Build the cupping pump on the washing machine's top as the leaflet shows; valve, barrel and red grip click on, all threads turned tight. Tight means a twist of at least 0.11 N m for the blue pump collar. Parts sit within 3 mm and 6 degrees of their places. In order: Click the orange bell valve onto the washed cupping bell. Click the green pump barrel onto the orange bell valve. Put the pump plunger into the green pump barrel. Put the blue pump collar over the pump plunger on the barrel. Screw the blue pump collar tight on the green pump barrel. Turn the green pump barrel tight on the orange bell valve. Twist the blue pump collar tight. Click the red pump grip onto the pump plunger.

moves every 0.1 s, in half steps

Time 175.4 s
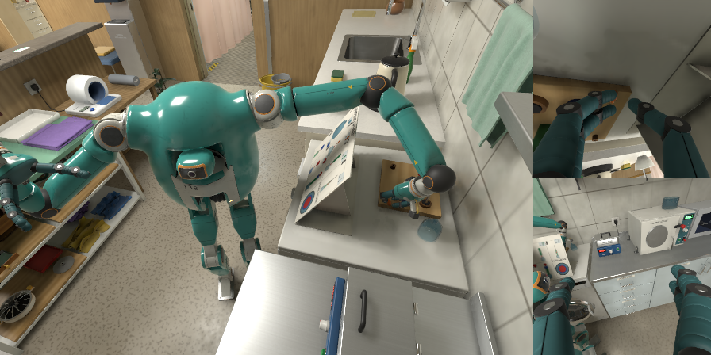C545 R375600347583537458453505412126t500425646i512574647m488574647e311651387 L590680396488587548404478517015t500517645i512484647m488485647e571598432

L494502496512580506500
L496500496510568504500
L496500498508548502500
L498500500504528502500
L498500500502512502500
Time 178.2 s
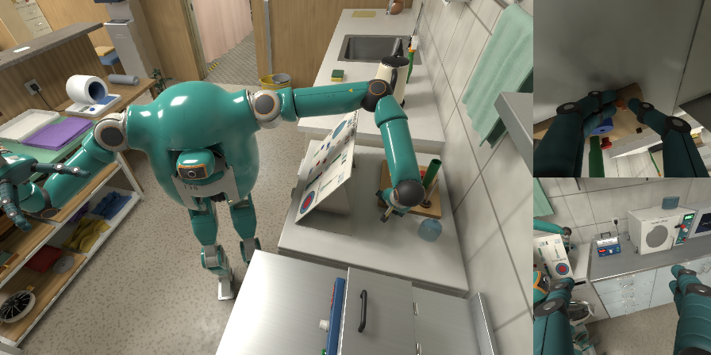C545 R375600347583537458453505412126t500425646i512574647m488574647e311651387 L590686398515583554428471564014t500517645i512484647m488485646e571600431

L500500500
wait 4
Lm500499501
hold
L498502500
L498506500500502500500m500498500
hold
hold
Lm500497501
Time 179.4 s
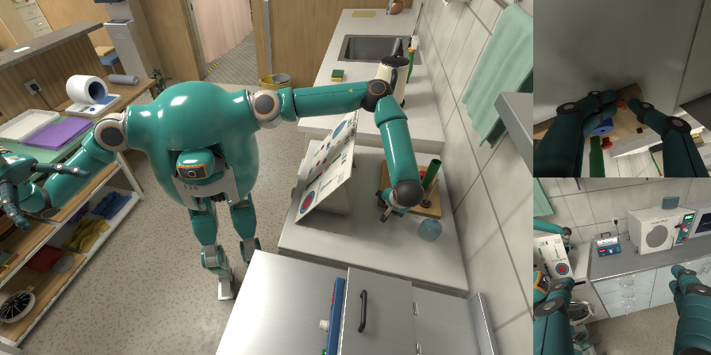C545 R375600347583537458453505412126t500425646i512574647m488574647e311651388 L590686398516583554429471564014t500517645i512484647m488486646e571600431

hold
Lt500498500i500504499m500500501
Lt500496501i500506500m500503501
hold
Lt500495500i500505500m500504501
Lt500494500i500506500m500504501
Lt500499500i500506500m500499501
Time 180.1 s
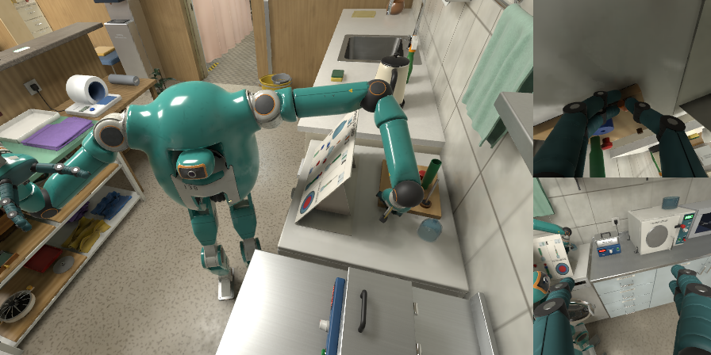C545 R375600347583537458453505412126t500425646i512574647m488574647e311651388 L590686398515583554429471564004t500512646i512492647m488490647e571600431

Lt500497498i500502499m500502499
L500504500t500493496i500503497m500505497
Lt500488494i500505496m500508496
Lt500488495i500505497m500509496
Lt500490496
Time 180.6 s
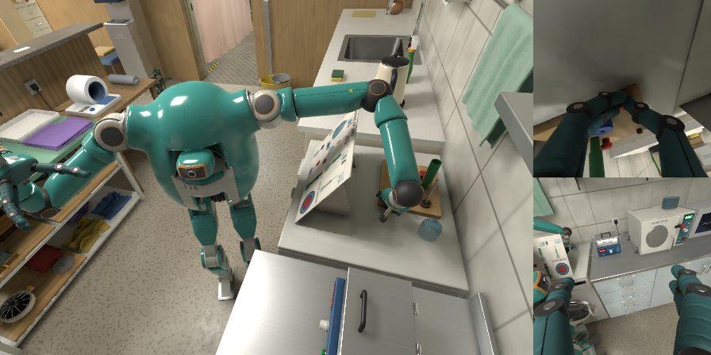C545 R375600347583537458453505412126t500425646i512574647m488574647e311651387 L590686398515583554429471564000t500509644i512498643m488490646e571600431

Lm500510496
hold
hold
L500500500
L498498500
L498494498t500493497i500501500m500509496
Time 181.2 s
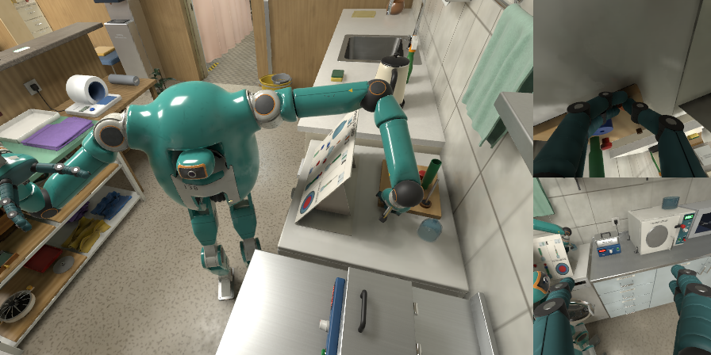C545 R375600347583537458453505412126t500425646i512574647m488574647e311651387 L590686398515583554429471564000t500509644i512499643m488490646e571600431

L500490500t500497499i500498501m500507497
L500486500t500498500i500497502m500506498
L500484500
L500488500
Lt500496498m500507498
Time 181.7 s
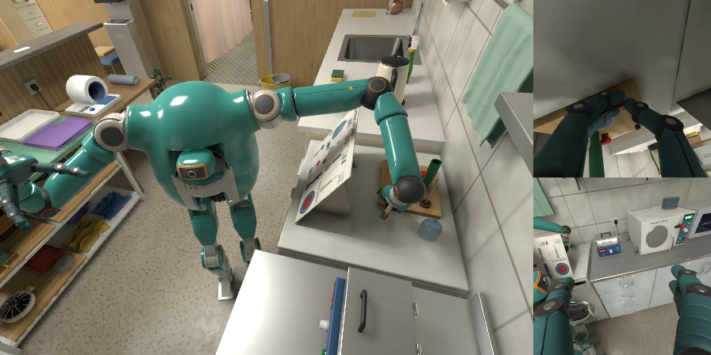C545 R375600347583537458453505412126t500425646i512574647m488574647e311651387 L590683398515583554429471564000t500510646i512496645m488490646e571599432

hold
hold
L500500500
L500498500
L500494500
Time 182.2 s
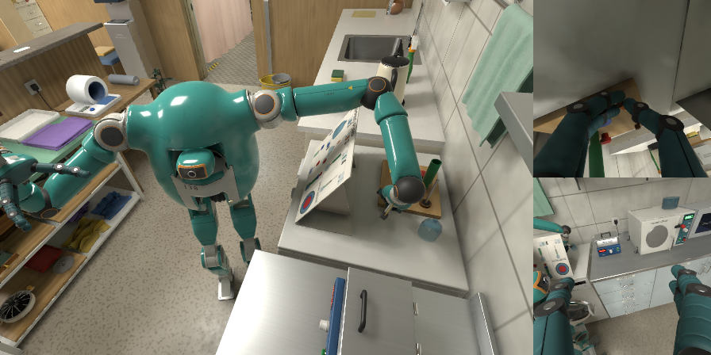C545 R375600347583537458453505412126t500425646i512574647m488574647e311651387 L590683398515583554429471564000t500510645i512496645m488490647e571599432

L500490500
L500490500
L500490500
L500488500
L500484500
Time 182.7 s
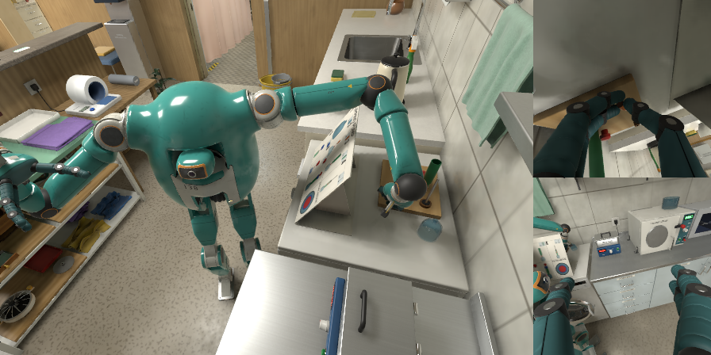C545 R375600347583537458453505412126t500425646i512574647m488574647e311651387 L590680398515583554429471564000t500510645i512496645m488490647e571597433

L500482500
L502482500500498500500
L506480496494492500500
L512478490486482503500
L517476483478474503500
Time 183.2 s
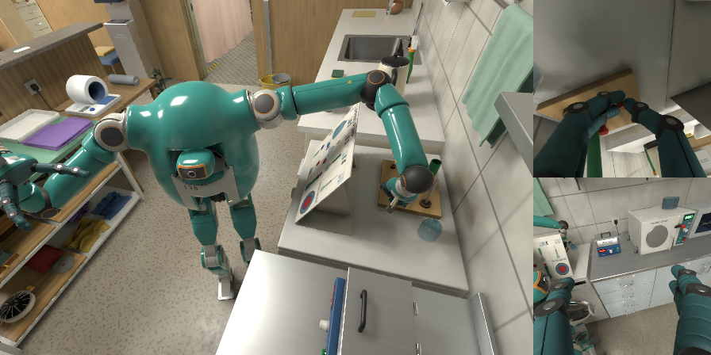C545 R375600347583537458453505412126t500425646i512574647m488574647e311651387 L591674397511586550425474561000t500510645i512496645m488490647e571595435

L519474481472468503500
L521474479470464501500
L521478479468462499500
L521482479468462495500
L521482481470462493500
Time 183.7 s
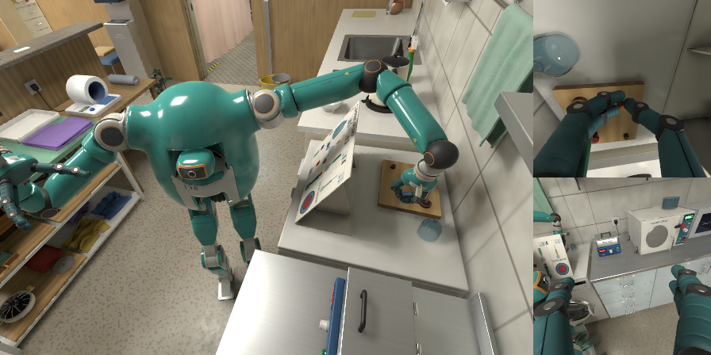C545 R375600347583537458453505412126t500425646i512574647m488574647e311651387 L596668391499597526408489537000t500510645i512496645m488490647e570590442

L519484481470462491500
L519486481470464489500
L517488481470464487500t500496499i500501500m500507497
L515490481471462485500
L515492481471462483500
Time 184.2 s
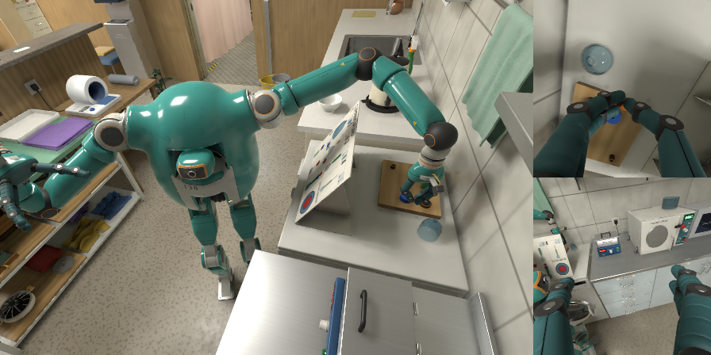C545 R375600347583537458453505412126t500425646i512574647m488574647e311651388 L601665385506600498400506502000t500510646i512496645m488490647e567584450

L515494481473464483500
L517494479475462481500
L515494479477462479500
L513496482479462477500
L513498480481462475500
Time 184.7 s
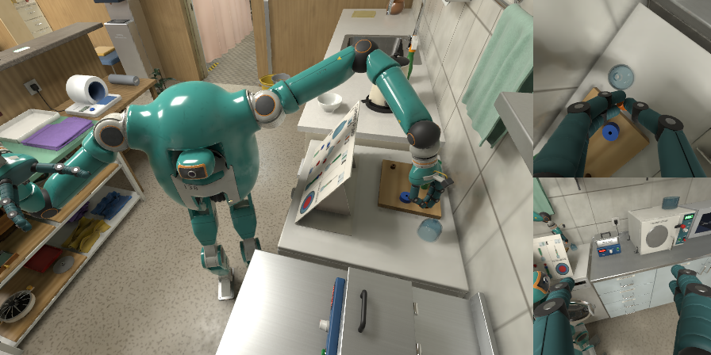C545 R375600347583537458453505412126t500425646i512574647m488574647e311651387 L606663379529594482409521465000t500510646i512497645m488490647e565580454

L513500480483460473500
L513500478485460473500
L513502480487462472500
L513502478487462470500
L513504478489460470500
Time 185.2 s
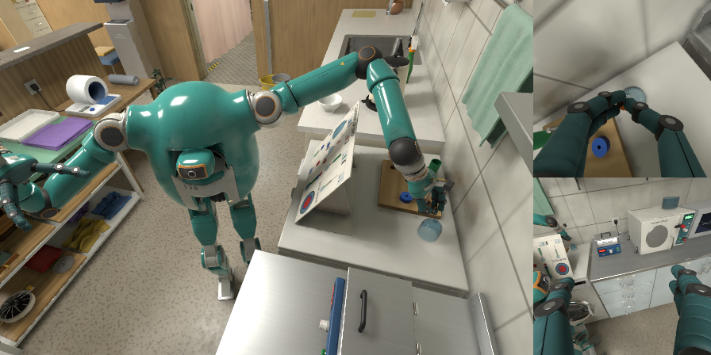C545 R375600347583537458453505412126t500425646i512574647m488574647e311651387 L611663373558580486436535432000t500510646i512497645m488490647e567584449

L515506477493460468500m500508496
L515508479495460468500t500494498i500501499
Re500498500 L511510478497462470500t500493497i500502499m500509496e511556430
L509512480499466472500t500492496i500503498m500509496
L507512484501470474500t500491496m500510496
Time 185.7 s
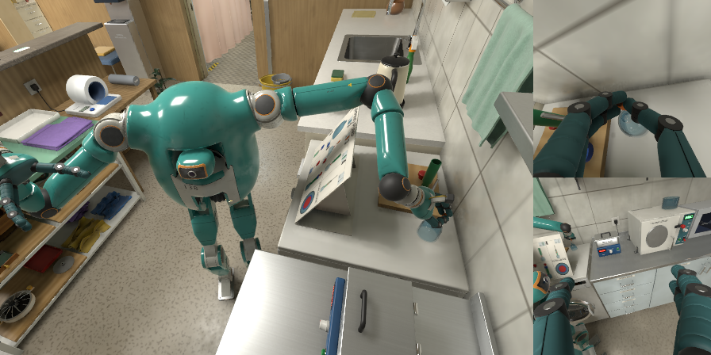C545 R375600347583537458453505412126t500425646i512574647m488574647e311651388 L615665368580560508476544414000t500510645i512498644m488491646e571599431

L506512492501478482500t500490495i500503498m500511495
L504508494500488490500t500494497i500500501m500509496
L502504498500494494500t500497499i500498501m500506497
hold
Lm500506498
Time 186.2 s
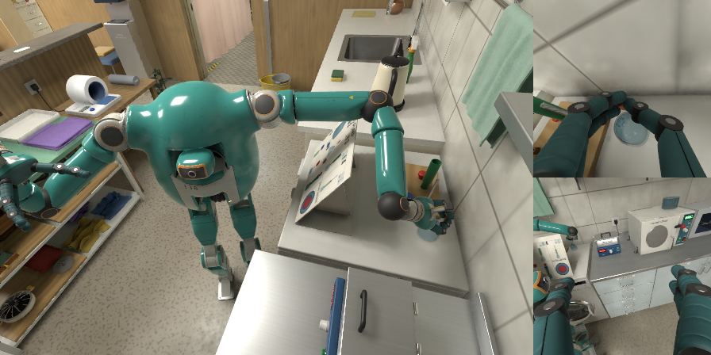C545 R375600347583537458453505412126t500425646i512574647m488574647e311651388 L616666367584552518490547412000t500510646i512498645m488491646e571605424

hold
hold
L496500504
L492500510502500502500
L489504516502500504500
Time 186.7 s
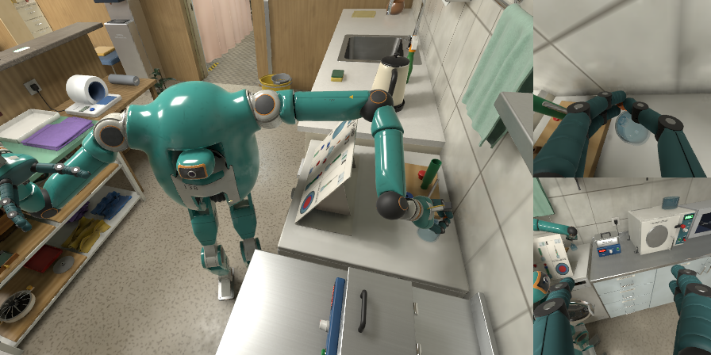C545 R375600347583537458453505412126t500425646i512574647m488574647e311651388 L615666368584552518490547412000t500510646i512497645m488491646e571605425

L485506519500500504500
L487508514500500504500
L492508508502500504500
L498506502
hold
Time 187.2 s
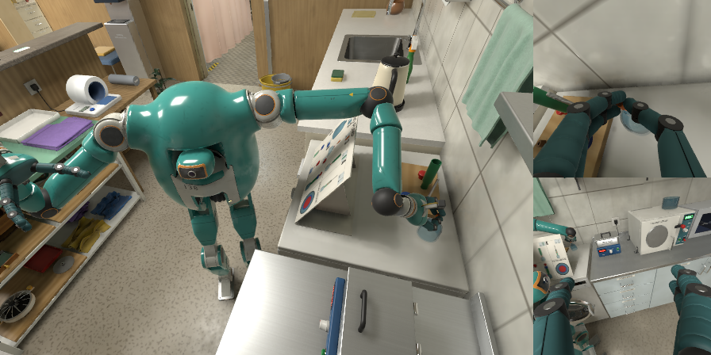C545 R375600347583537458453505412126t500425646i512574647m488574647e311651388 L613668371582554519489548413000t500510646i512497645m488491646e571604427

hold
hold
L500502500
L500506500
L500510500
L500510500
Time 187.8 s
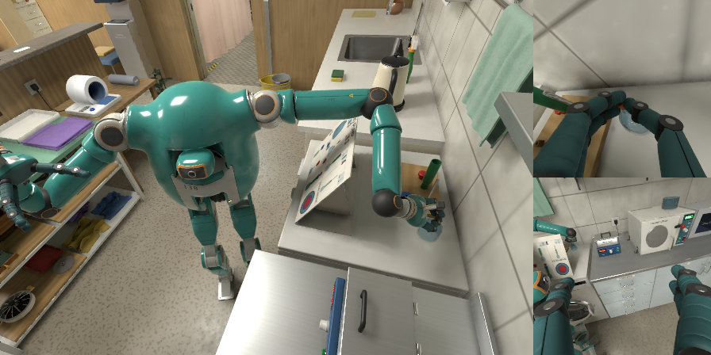C545 R375600347583537458453505412126t500425646i512574647m488574647e311651388 L612669371582554519489548413000t500510646i512497645m488491646e571604426

L500508502
L500500500t500495498i500501500m500508497
hold
hold
hold
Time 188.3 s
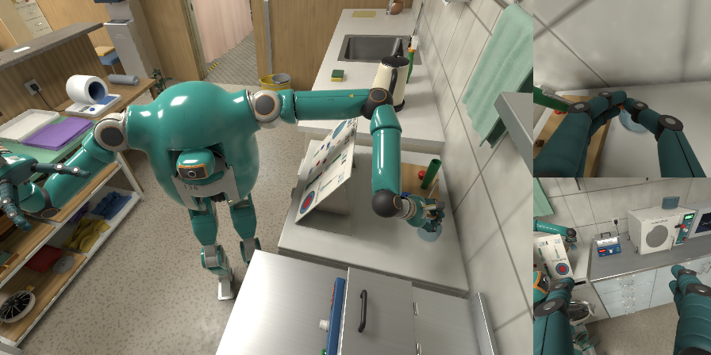C545 R375600347583537458453505412126t500425646i512574647m488574647e311651388 L612670371582554519489548413000t500510645i512498645m488491646e571604426

hold
hold
L500500500500500496500t500496498i500499500m500507497
L498502500500500492500
hold
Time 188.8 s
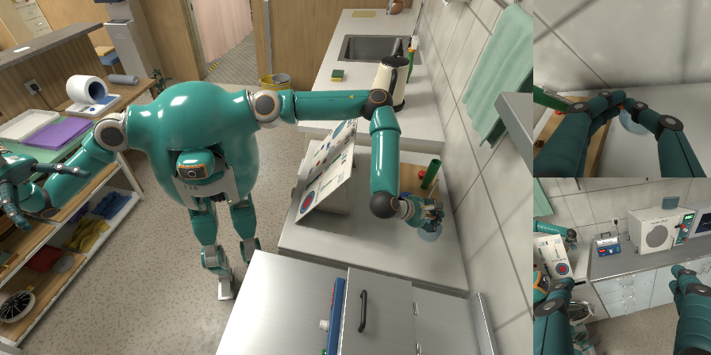C545 R375600347583537458453505412126t500425646i512574647m488574647e311651388 L612670371584551519490548413000t500510645i512497645m488491646e571605426

L498502500t500496499
L498502500500500498500
hold
hold
Lt500505500i500501500m500498500
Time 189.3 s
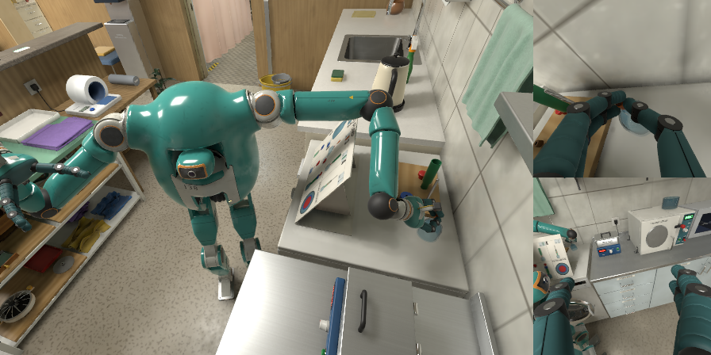C545 R375600347583537458453505412126t500425646i512574647m488574647e311651388 L612670371584551519491548413000t500510646i512497645m488491646e571605426

Lt500505499m500496500
Lm500496500
Lm500498500
Lt500500501m500501500
Lt500499501
hold
Lt500499500
hold
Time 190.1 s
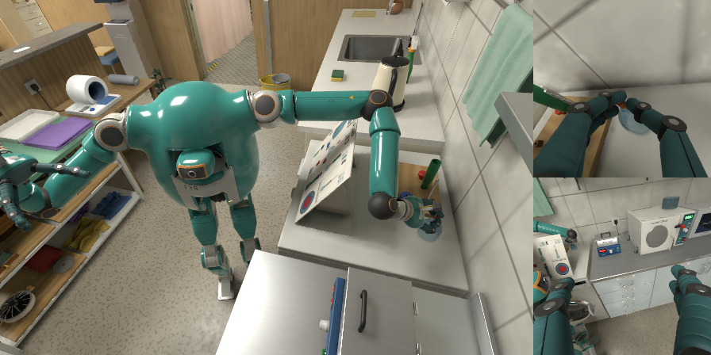C545 R375600347583537458453505412126t500425646i512574647m488574647e311651388 L612670371584551519491548413003t500513646i512498645m488489646e571605426

hold
Lt500506500i500484502m500493501
L502498500
hold
Lm500497500
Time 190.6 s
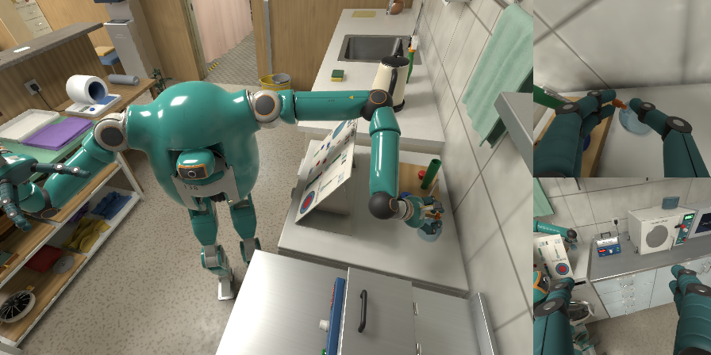C545 R375600347583537458453505412126t500425646i512574647m488574647e311651388 L612670371584551519491548413019t500519646i512483647m488482647e571605426

hold
hold
hold
L500498500
L500498500500500502500
